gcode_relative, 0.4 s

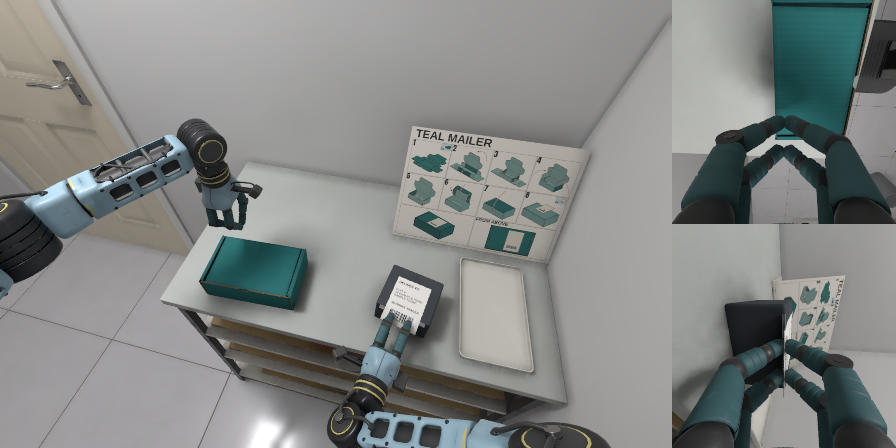R 478 -237 876, 97 -21 -14, 14 -2 99, 0, tips 19 -5 130, 19 7 130, -19 6 130, -19 -6 130. L 593 167 955, 0 0 -100, -100 -4 0, 0, tips 19 7 130, 19 -6 130, -19 -7 131, -19 6 130. Base. Camera 179 -193 1548, 61 17 -78, 25 -97 -1

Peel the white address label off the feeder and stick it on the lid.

T1 G91 G1 X-4.5 Y1.0 Z11.4
T1 M100 (thumb) 0.0 0.0 1.0
